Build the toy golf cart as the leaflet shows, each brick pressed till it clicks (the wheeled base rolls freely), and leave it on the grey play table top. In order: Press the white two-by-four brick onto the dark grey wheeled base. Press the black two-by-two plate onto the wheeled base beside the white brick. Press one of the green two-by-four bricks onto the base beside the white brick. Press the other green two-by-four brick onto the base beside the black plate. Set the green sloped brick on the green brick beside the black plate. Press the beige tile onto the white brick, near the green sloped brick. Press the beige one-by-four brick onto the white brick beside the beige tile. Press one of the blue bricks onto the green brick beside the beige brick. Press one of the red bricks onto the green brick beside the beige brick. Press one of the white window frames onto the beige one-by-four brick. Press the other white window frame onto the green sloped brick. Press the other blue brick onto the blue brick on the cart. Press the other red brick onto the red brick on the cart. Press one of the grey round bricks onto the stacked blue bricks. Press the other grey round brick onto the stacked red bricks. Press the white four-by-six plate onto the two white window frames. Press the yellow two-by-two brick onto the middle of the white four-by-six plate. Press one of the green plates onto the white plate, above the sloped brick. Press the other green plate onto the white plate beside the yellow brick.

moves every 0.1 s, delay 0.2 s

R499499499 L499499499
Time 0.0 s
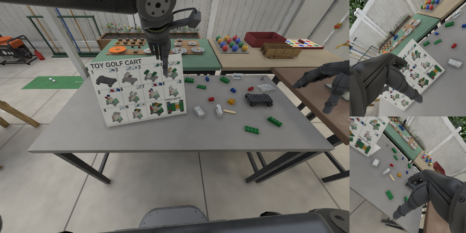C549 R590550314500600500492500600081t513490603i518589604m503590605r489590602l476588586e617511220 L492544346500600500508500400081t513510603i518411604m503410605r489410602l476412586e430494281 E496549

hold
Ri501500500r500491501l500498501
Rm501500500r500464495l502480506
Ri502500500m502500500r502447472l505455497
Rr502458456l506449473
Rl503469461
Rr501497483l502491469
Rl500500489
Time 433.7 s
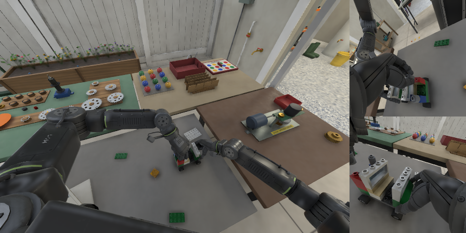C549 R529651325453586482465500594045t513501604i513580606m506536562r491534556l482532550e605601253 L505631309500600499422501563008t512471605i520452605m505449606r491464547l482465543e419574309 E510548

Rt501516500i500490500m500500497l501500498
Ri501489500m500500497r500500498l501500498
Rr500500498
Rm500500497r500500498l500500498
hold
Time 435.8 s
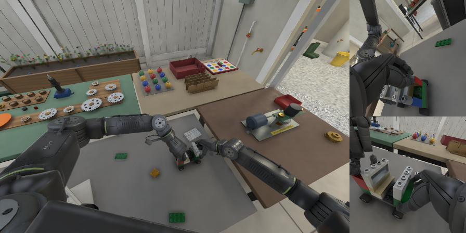C549 R529651325453586482465500593040t512504604i512577605m506537554r492535548l482535544e605601253 L505638309511599491423514563008t512471605i520453605m505450606r491464547l482465543e417580305 E510548

Rt501510500i500490500r499501498 L501500498507500509500
Rt502512500i501488500l500501499 L500502499505500506500t500488496i499503499m500508496
R499500499t501514499i501486500 L499503499t500490497i499502499m500507497
Rt501513499i501487500m500501499
Rt501511499i501489500 Lt500488496i500503499
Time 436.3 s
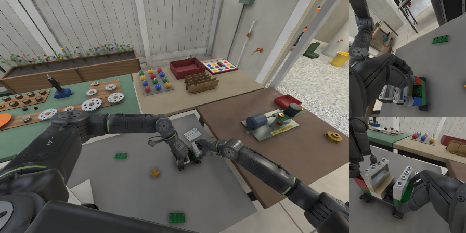C549 R529651325453586482465500594039t513505605i513576605m506537554r491536547l482535543e605601253 L505639309500600500423500563008t512472605i519453605m505450605r491464547l482465543e420577308 E510548

Rt500509500i500492500 Lt500487496m500508497
Rt500506500i500494500m500500501 Li499504499
Rt500505500i500496500m500499502r500499501l500499501
Rt500504500i501497500m500499503r500499502l500499502
Rt500503500m500499503r500499503l500499503
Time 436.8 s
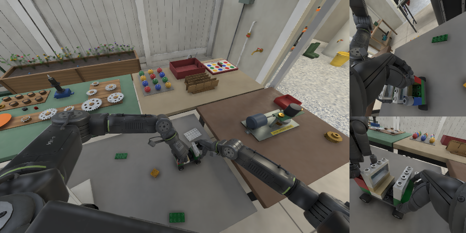C549 R529651325453586482465500594040t513505604i512577605m506538554r491536548l482535543e604601253 L505639309500600500423500563008t512471605i519453605m505450606r491464547l482465543e420577308 E510548

Rt500502501i500498501m500499503r500499503l501499503
Rm500500503r500499503 L500501500
Rt500502500m500500503l501499502 L500502501
Rt500507500i500494501 L499503501
Rt501512499i501489500m500500499r500500499l500501500 L499505501
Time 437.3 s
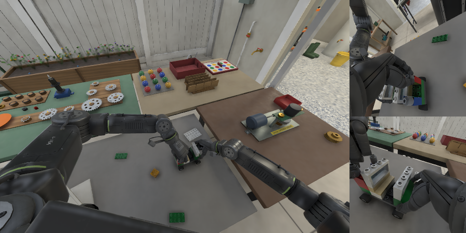C549 R529651325453586482465500594041t512504605i512578606m506537559r491534552l482533547e605601253 L505639309500600500423500563008t512471605i519453605m505450606r491464547l482465543e420577308 E510548

Rt501515499i501485500m500500497r500500498l500500498
Rl500500498
Rt501513499i501487500m500500497r500500498l500501498 L499502500
Rt501509500i502490500r500501498l501501498 L499500500t500490497i500503499m500506498
Rt501506500i501493500m500500498 Lt500497499i500501499m500502499
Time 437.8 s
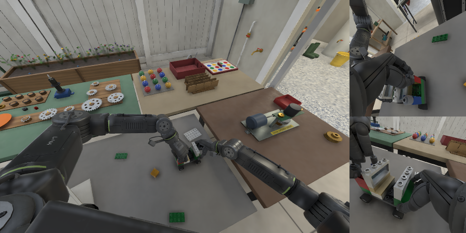C549 R529651325453586482465500594039t512505604i512577605m506537557r491534551l482533546e605601254 L505639310500600500423500563008t512471605i519453605m505450605r491464547l482465543e420577309 E510548

Rt501505500i501495500l500500499 Lt500501500i500499500m500499500
Rt500504500i500496500m500500501l500500501 Lt500501500i499499500m500499500
Rt500503500i500497500m500500502r500500502 Lt500502500i499498500m500499500
Ri500497501m500500503l500500502 Lt500503500i500498500m500498500
Rt500502501i500498501m500500503r500499503l500499502 Lt500505500i500493500m500495500r500501501l500501501
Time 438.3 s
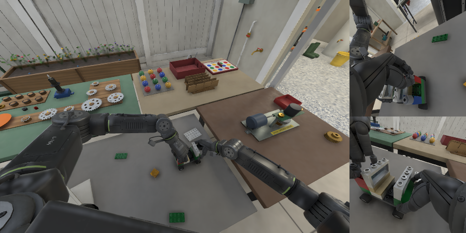C549 R529651325453586482465500594040t513504604i513577605m506537555r491535549l482534545e604601253 L505639310500600500423500563011t512473605i519451605m505448606r491464547l482465543e420577308 E510548

Rt500502500m500500503l501499502 Lt500507500i500489500m500491500r500502503l500500502
Rt501504500i501496500 Li500491500m500495500r500501505l500501504
Rt501509500i501491500 Li500496500l500501502
Rt501514499i501487500m500500498r500501498l500501499 Lr500500502l501502503
Rt500512500i500489501r500500498l500500498 Lr500500502l501501503
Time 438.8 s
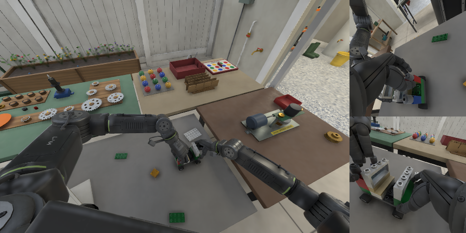C549 R529651325453586482465500594040t513504604i513577605m506537559r492534552l482533547e605601253 L505639310500600500423500563028t512481605i519440605m505440606r492466552l481466546e420577308 E510548

Rt500508500i500492501m500500497r500500498l500500498 Ll501501502
Rt500506500i500494500m500500497r500500498l500501498 Lt501500500r500500502l500500502
Rt500505500i500495500m500500498r500501499l500501499 Lr500500502
Rm499500500
Rt501504500m500500501r500500501l500500501
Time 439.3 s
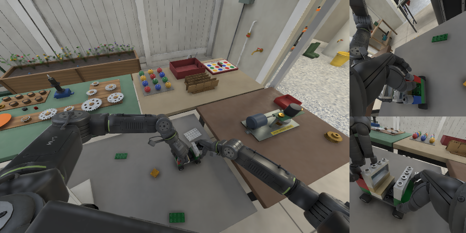C549 R529651325453586482465500594040t512505604i512577605m506537555r492534550l482534545e605601253 L505639310500600500423500563028t512481605i519440605m505440606r492466554l482467549e420577308 E510548

Rt501503500i501497500m500500502
Rt500502500i500498500
Rt500501500i500499500m499500500
Rt499500500i499500500m500500499r500500499l500500499
Rt500499500i500501500
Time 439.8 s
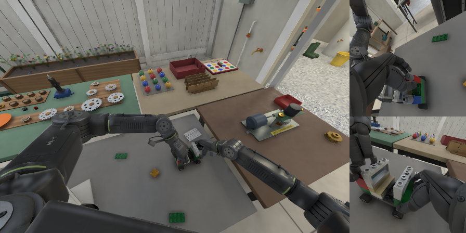C549 R529651325453586482465500594040t513504604i513577605m505537557r492535550l482534546e605601253 L505639310500600500423500563028t513481605i519440605m505440606r492466555l482467550e420577308 E510548

Rt500498500i500502500
Rt500498500i500503500
Rt500494500i500505500m500500501r500500501l500500501
Rt500489500i500509499m500500503r500499502l501499503
Rt501489499m500500505r500498503
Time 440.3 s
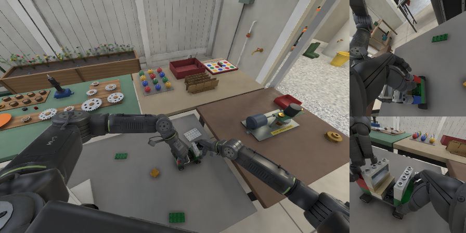C549 R529651325453586482465500594045t512502604i512581605m505537556r492535549l481534545e605601253 L505639310500600500423500563028t513481605i519440605m505440606r492466555l482467550e420577308 E510548

Ri501504499l501499503
Rm500500503r500500502
Rr500500502
Rl500500501
Rm500500501r500500501l500500501
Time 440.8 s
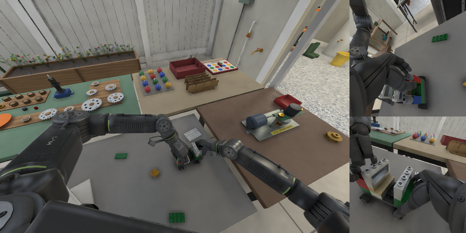C549 R529651325453586482465500594060t513490603i513587605m505536562r492533554l482533549e605601253 L505639310500600500423500563028t513481605i519440605m505440606r492466555l482467550e420577308 E510548

Rr500501501l500500501
hold
Rr500501501
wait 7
R501497500
R505488501
R510477503
R512470504
R511470503
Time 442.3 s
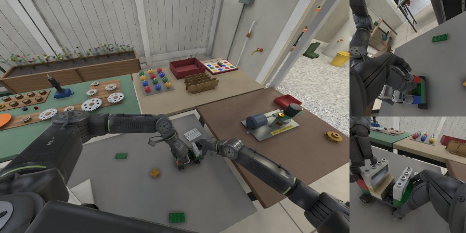C549 R530649325453586482465500594060t513490603i513587605m505536562r492534555l482533550e606599253 L505639310500600500423500563028t513481605i519440605m505440606r492466555l482467550e420577308 E510548

R506478502
R503489500
hold
hold
hold
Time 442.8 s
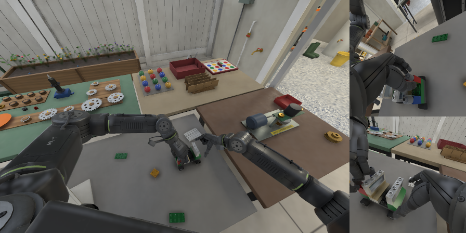C549 R534640326453586482465500594060t513490603i513587605m505536562r492534555l482533550e609596254 L505639310500600500423500563028t513481605i519440605m505440606r492466555l482467550e420577308 E510548

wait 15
R512490494501500498500
R525481488502499495500
R538472483503499493500e529470481
R544468480503498492500
R547466478503498492500
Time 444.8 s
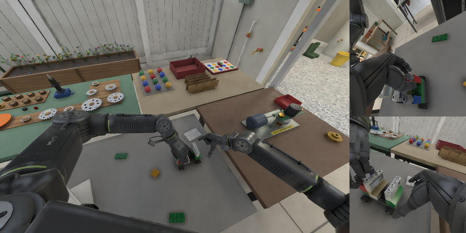C549 R543634323458589484464500593060t513490603i513587605m505536562r492534555l482533550e614591250 L505639310500600500423500563028t513481605i519440605m505440606r492466555l482467550e420577308 E510548

R548466478503498492500
R547466478503498492500
R547465479503499492500
R547465478503499492500
R547465478503498492500
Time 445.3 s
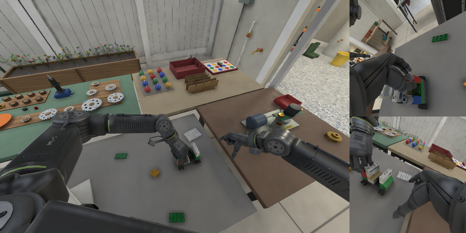C549 R562621315468594488462499593060t513490603i513587605m505536562r492534555l482533550e626573237 L505639310500600500423500563028t513481605i519440605m505440606r492466555l482467550e420577308 E510548

R547465478503498492500
R547465478502498492500
R547465478503499492500
R547466478503498492500
R547466479503498492500
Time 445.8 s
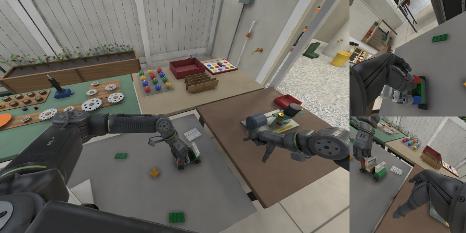C549 R583606306480598492460500592060t513490603i513587605m505536562r492534555l482533550e630553221 L505639310500600500423500563028t513481605i519440605m505440606r492466555l482467550e420577308 E510548

R547466479503498492500
R547466479503499492500e489468469
R546466478503499492500e488475469
R542468480503499493500
R538471482503499493500
